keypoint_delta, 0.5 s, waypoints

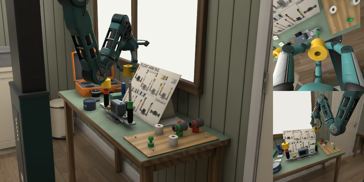R -39 329 1585, 1 100 1, -43 1 -90, 47, tips 0 -33 152, 27 15 152, -28 16 152. Base. Camera 635, 0 27 96, 100 0 0

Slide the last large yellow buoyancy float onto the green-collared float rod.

R508573501492500487505499514t500511496i488493495m515495495 B500500500
